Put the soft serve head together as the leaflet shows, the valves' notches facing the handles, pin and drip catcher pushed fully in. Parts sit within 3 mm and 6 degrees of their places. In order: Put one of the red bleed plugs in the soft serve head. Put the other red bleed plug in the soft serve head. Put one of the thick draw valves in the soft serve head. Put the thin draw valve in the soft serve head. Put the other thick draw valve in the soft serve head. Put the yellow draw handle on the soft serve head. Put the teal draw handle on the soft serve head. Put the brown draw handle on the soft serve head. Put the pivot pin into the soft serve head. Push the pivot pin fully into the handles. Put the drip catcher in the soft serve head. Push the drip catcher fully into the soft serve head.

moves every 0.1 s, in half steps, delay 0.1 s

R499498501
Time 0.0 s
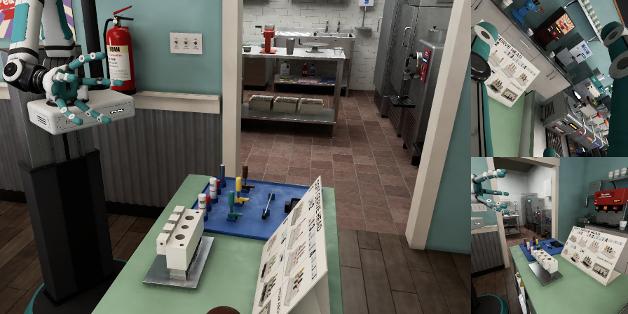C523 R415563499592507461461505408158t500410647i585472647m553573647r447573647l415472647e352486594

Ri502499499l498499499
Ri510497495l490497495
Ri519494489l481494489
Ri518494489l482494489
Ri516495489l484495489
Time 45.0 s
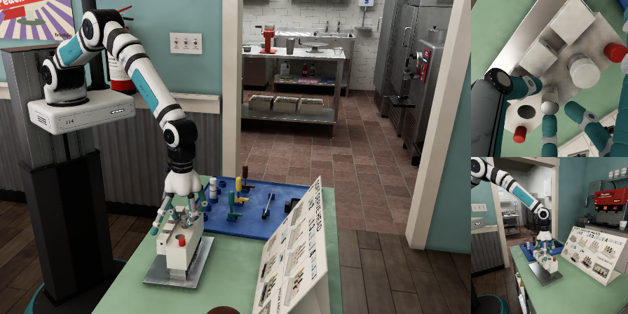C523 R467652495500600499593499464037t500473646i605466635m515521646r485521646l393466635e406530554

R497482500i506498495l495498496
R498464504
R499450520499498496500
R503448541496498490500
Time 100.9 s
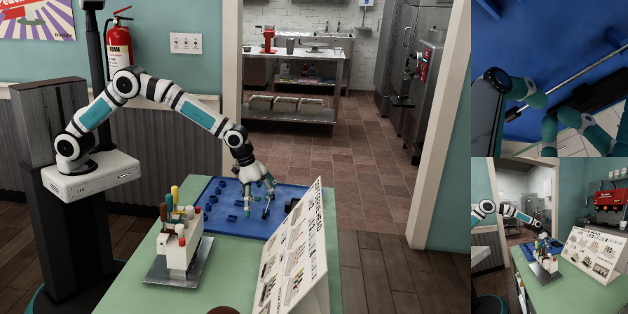C523 R529677566541591490588458479018t500483632i613463629m510513632r490513632l388464629e412578593

R510528496
R509524497
R504512499
R500504500
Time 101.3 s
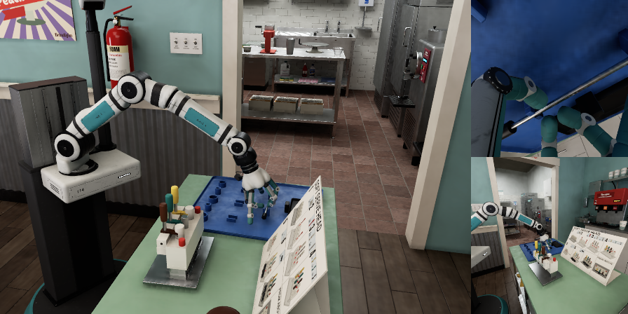C523 R532683565541591490588458479018t500483632i613463629m510513632r490513632l388464629e416582592

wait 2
Rt500503500m498497500r502498500
Rt500504500m497496500r503497500
Rt500504500
Rt500504500m497496500r503496500
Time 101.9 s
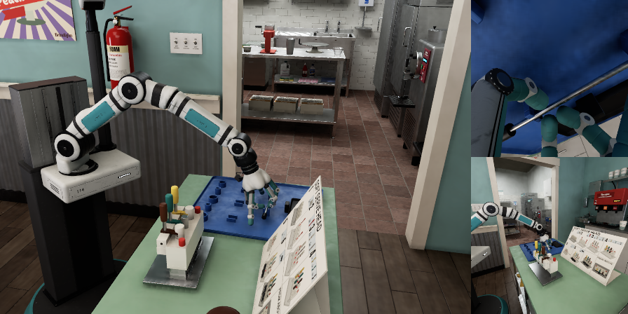C523 R532683565541591490588458479013t500485632i613463629m508512633r491512632l388464629e416582592

Rt500504500m497496500r502496500
Rt500504500m497496500r503496500
Rt500504500m499500499r503496500
Rt500504501r501500500
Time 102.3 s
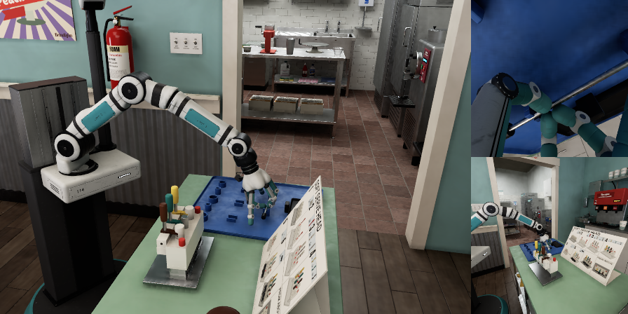C523 R532683565541591490588458479005t500490632i613463629m506508634r493509633l388464629e416582592

R499490499t500501499i499500501m497497498r502498498
R499474499499498501500t500503496i497501503m495494495r504496495l504501504
R499452490493494510500t500506493i495502504m494491493r506493492l506502505
R497434473484486521500i494502505l506502505
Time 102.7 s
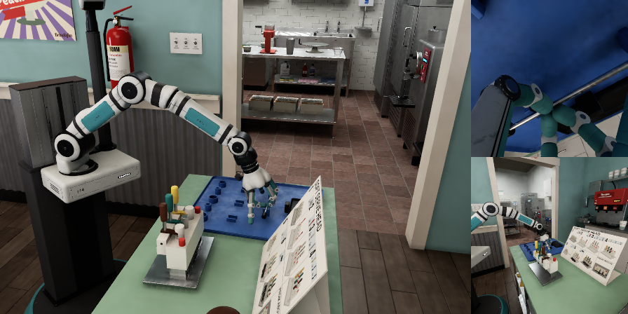C523 R532681565540591490589458480004t500491632i612464630m506509634r493509634l388464630e416582592

R487430451485488525500i494502505m494492493l506502505
R477430429495498521500i494502505l506502505
R466436414505508514500i494502504l506502505
R459442407511516509500i494502504l506502504
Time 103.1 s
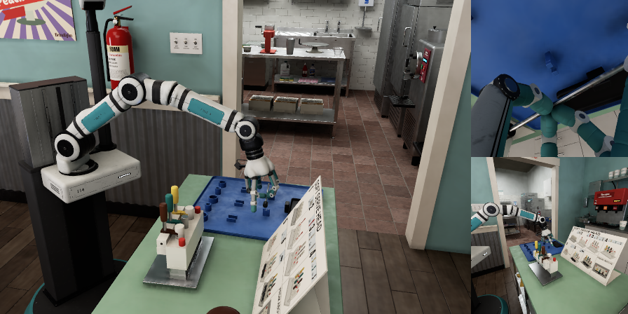C523 R530667555527595485595471489004t500492632i605466635m506508634r493508633l395466636e417583590

R456448407514520503500i494502504l504501503
R455454405517524501500i494502504l503501502
R452458402518524499500i494502504l503501502
R449464402517524498500i493502504l501500500
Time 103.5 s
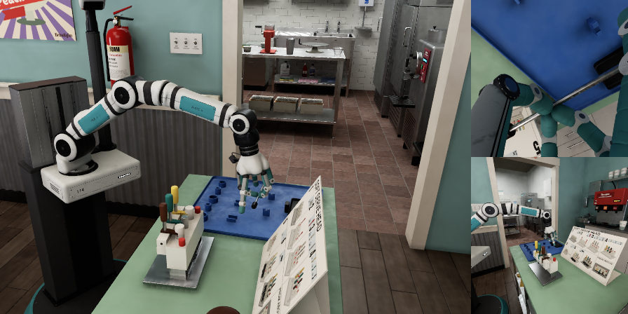C523 R521656535522597491593477473003t500492632i598468640m506508634r493508633l401468640e414584580

R446468405514522498500i493502503l501500500
R442472406513518496500i495502503l501500501
R439476406510514496500l504501502
R436480406509514495500l503501502
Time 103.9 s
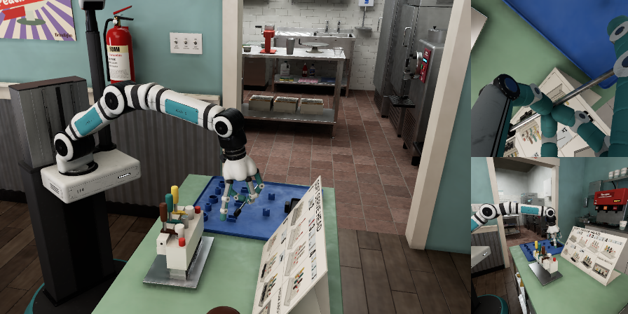C523 R510649514523597499587479456003t500492632i590471644m506508634r493508633l403468641e410586569

R434484406506512495500l500500499
R431486409504508493500i499500500r505493494l501500500
R429490410503506492500
R429494410500506492500l504502502
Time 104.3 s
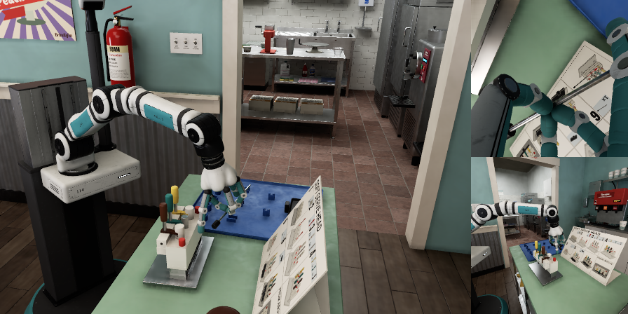C523 R497646494527596502582478447003t500492632i589471645m506508634r493508633l405469642e403586560

R428498411499504493500
R425500414497502491500m494493493l504502502
R423502415496500490500
R423506415495498489500
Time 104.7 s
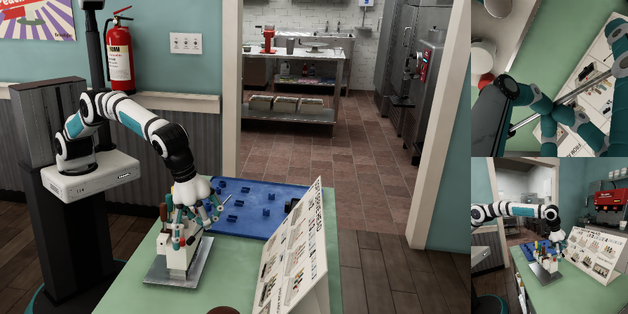C523 R482646474533594501579473445003t500492632i589471645m506508634r493508634l409471644e396587552

R423510415493494490500
R423514415492492491500
R425518417489486494500
R425524420486480497500
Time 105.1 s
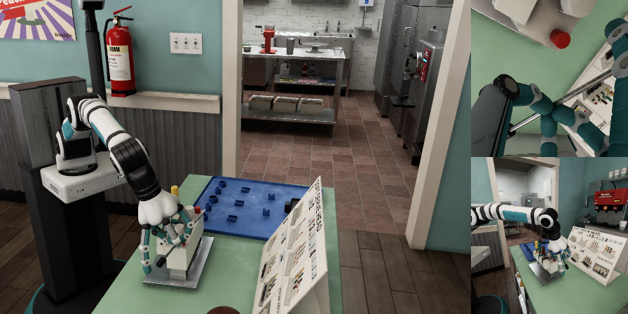C523 R466648456540592499579465449003t500492632i589471645m506508634r493508634l410471645e388590544

R431534430482472501500
R440542444477464505500
R456540465477466508500
R476526489484476507500
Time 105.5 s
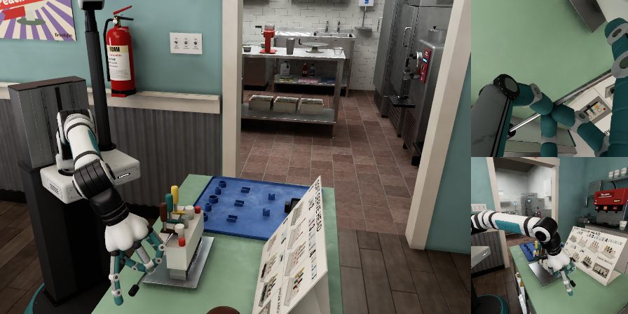C523 R451656440540591496587460472003t500492632i589471645m506508634r493508634l410471645e383599535

R493512504491486505500
hold
hold
hold
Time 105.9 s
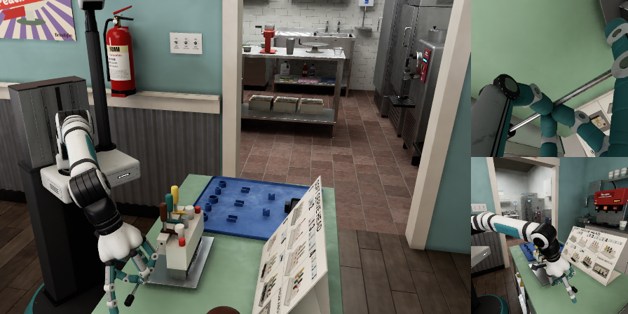C523 R448660438538592494591462486003t500492632i589471645m506508634r493508634l410471645e383599535

hold
hold
R500496503
hold
R500496503
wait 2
R498498504
R500500508501498499500
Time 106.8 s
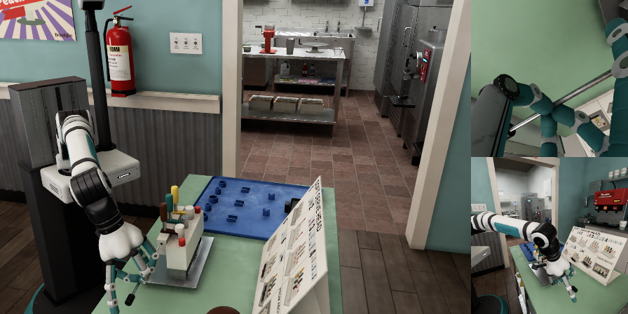C523 R449660438538592493591462486003t500492632i589471645m506508634r493508634l410471645e383599535

R501500513503498500500
R500500514
R500498514
R500498514
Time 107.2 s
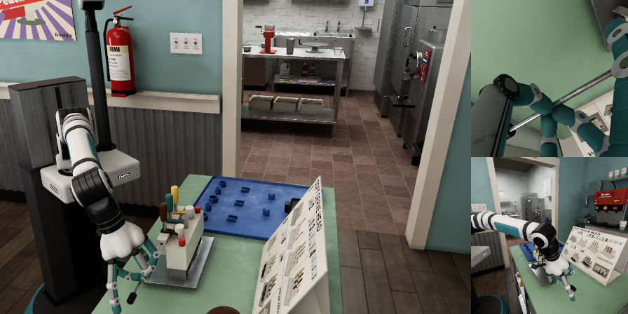C523 R449660441538593495591462486003t500492632i589471645m506508634r493508634l410471645e383597536

R500498514
R499498501
hold
hold
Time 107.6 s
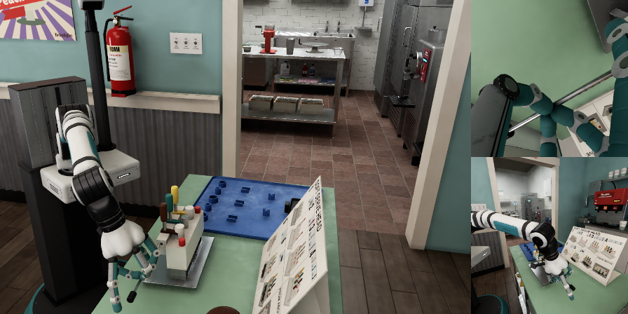C523 R449660441538593495591462486003t500492632i589471645m505508633r493508634l410471645e382595537

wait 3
R499496501
R497496491
R496498484
R496500490
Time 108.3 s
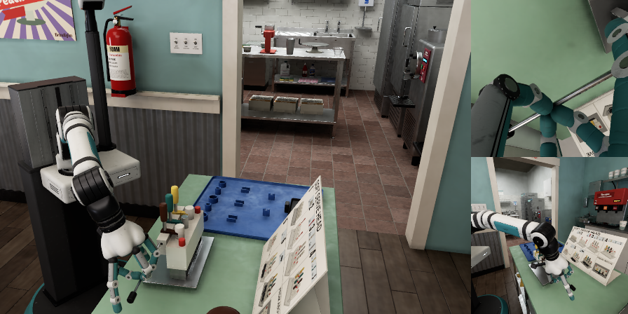C523 R449660441538593495592462486003t500492632i589471645m505508633r493508634l410471645e383597536

R499498499
hold
hold
R499498501
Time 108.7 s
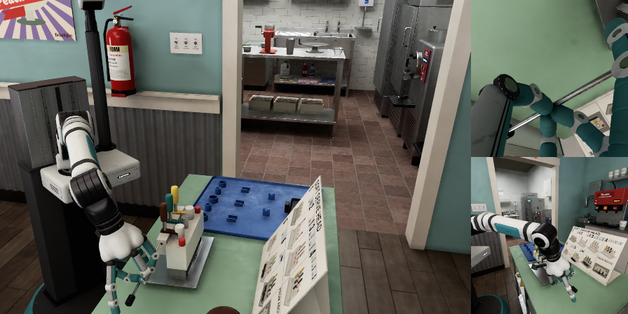C523 R449660439538593495591462486003t500492632i589471645m505508633r493508634l410471645e383599535

hold
R498498504
R500498508500498500500
R501498513
R501498513
R500496514m496492494
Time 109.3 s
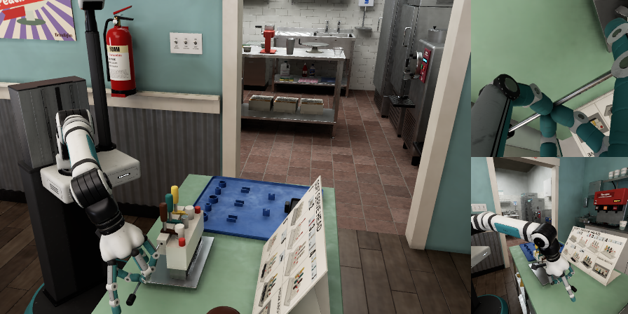C523 R449660440538593495592462487003t500492632i589471645m505508633r493508634l410471645e383598536

R500496511
R500498511
R501498513
R499496501
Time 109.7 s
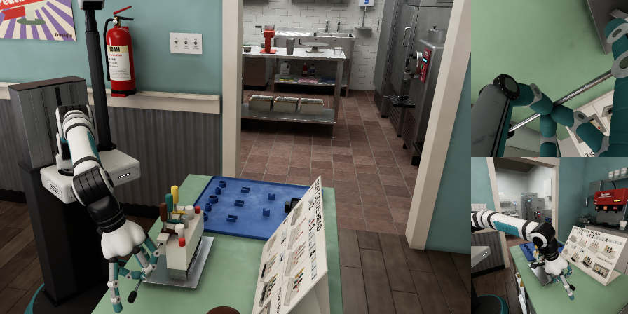C523 R449660442538593495592462487003t500492632i589471645m505507633r492508634l410471645e382595538

hold
hold
R500498503
hold
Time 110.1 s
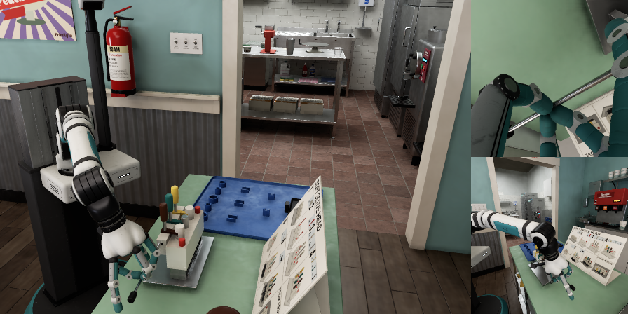C523 R449660442538593495592462487003t500491632i589471645m504507633r492508634l410471645e383596537

R499498501
R497498500
R497498491
R496498484t499507495m498492494r506493493
R495498489
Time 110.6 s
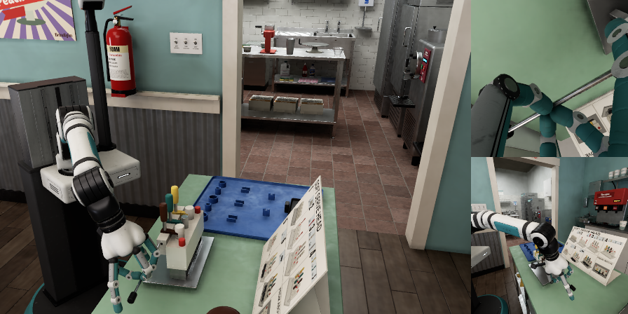C523 R449660441537593495592462487003t500491632i589471645m504507633r492508634l410471645e383597537

R497498497
hold
hold
hold
hold
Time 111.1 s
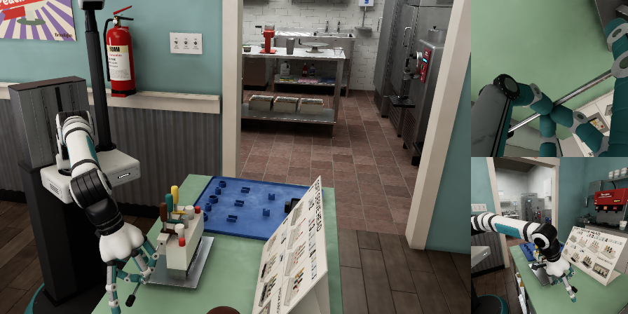C523 R449660439537593495592462487003t500491632i589471645m504507633r492508634l410471645e383599535

hold
R497498503
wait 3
R498498504t499507495m499492494
R500496508499498501500
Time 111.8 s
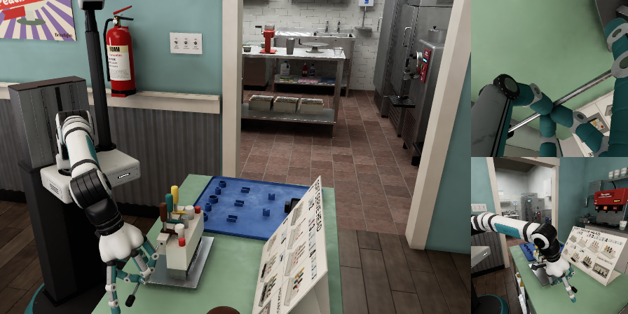C523 R448660439538593495592462487003t500491632i589471645m504507633r492508634l410471645e383599535

R502496511
R504496513
R501496513
R500496511
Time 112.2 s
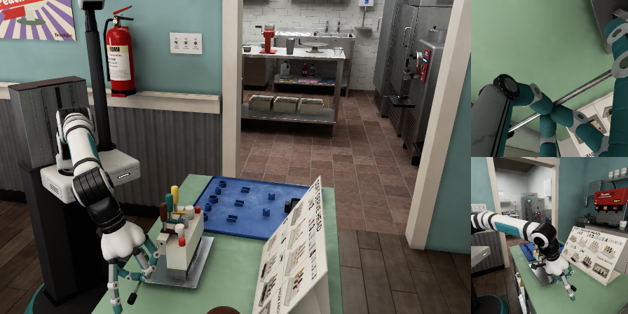C523 R449660441537593495592463488003t500491632i589471645m505507633r492508634l410471645e383597537

R500498511t499507495
R500498514t499507495
R499498501t499507495
Rt499507494m500491494
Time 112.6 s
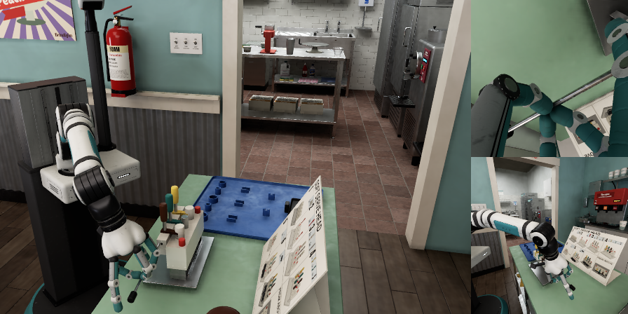C523 R449660442537593495592463488003t500491632i589471645m504507633r492508634l410471645e382594538

Rt499507494
Rt499507495
Rt499507495
Rt499507495
R499498499t499507495
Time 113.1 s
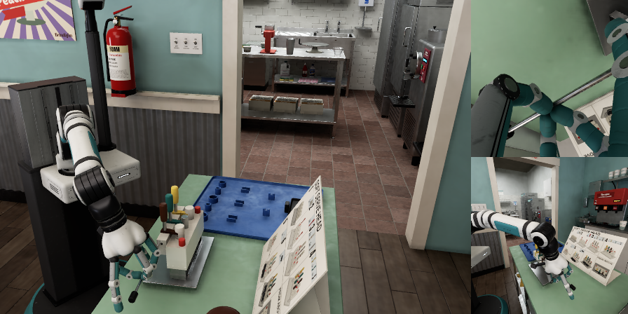C523 R449660442537593495592463488003t500491632i589471645m505507633r492508634l410471645e383595537

R498498489t499507495
R496498484t499507495
Rt498507495
R497496500t498507494
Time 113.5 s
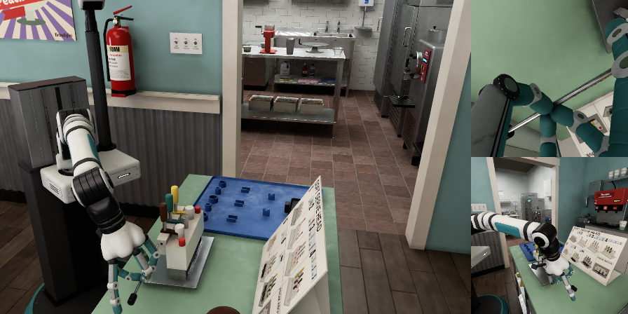C523 R449660440537593495592463488003t500491632i589471645m505507633r493508634l410471645e383599536

Rt498507494
Rt498507494m500491495
R500498503499504499500t498507494
R501500504497510500500t498507494
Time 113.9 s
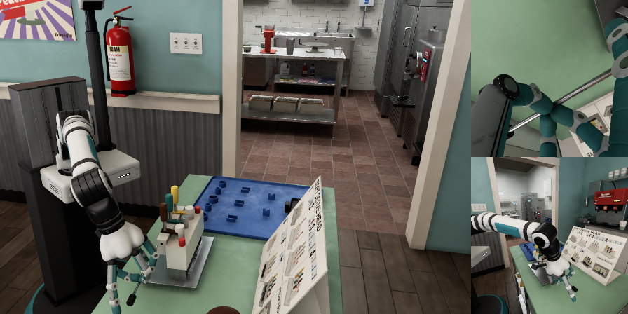C523 R449660440537593495592463488003t500491632i589471645m505507633r493508634l410471645e383599535

R501498507497510500500t498507494
Rt498508494
Rt498508494
Rt498508494
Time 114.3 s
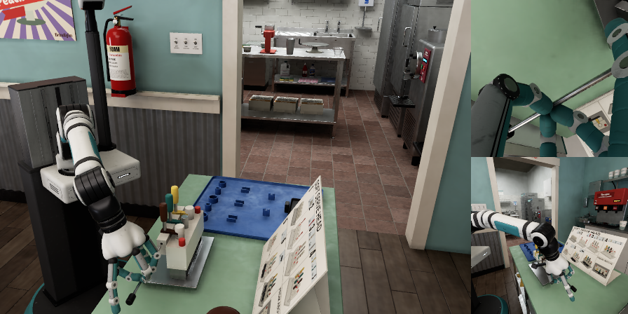C523 R449660440537593492591462483003t500491632i589471645m505507633r493508634l410471645e383595538

Rt498508494
Rt498508494
R498496507t498508494
R500496511t498508494
R501496513t498508494m501491495
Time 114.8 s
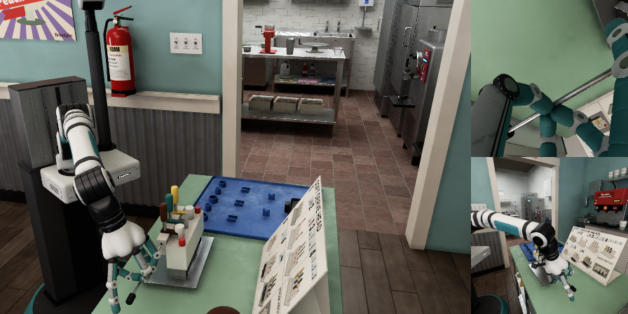C523 R449660441537593492591462483003t500491632i589471645m505507633r493508634l410471645e383595538

R501498513t498508494
R500498511t498508494
R500498508t498508494
R500498506t498508494
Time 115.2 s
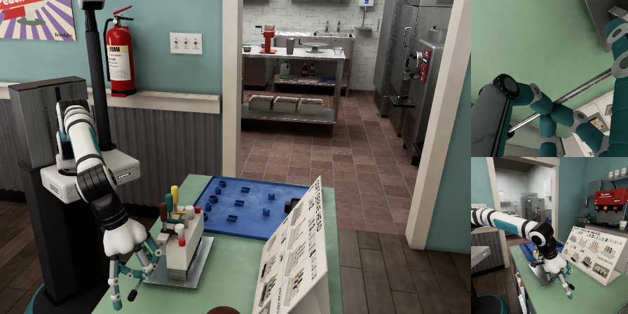C523 R449660443537593492591462483003t500491632i589471645m505507633r493508634l410471645e382592540

Rt498508494
Rt498508494
Rt498508494
R500498508500500503500t498508494
R504498521501500507500t498508494
R505496534501500510500t498508494
